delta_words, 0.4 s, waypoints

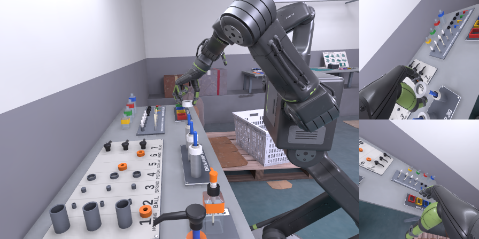R 181 78 1165, 0 100 0, -98 0 19, 96, tips 15 -12 123, 21 106 124, 4 106 125, -13 107 122, -28 104 102. L 23 200 830, -1 100 -1, 92 0 -40, 37, tips 15 -20 124, 24 -72 125, 6 -72 125, -10 -43 56, -22 -42 51. Base. Camera 413, -1 31 95, 100 4 0

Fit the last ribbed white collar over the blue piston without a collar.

R left 1 tipaway 0 L right 7 down 74 away 3 tipaway 0 close 15t501489498i499506499m500505499r500501500l500500500 B500500500
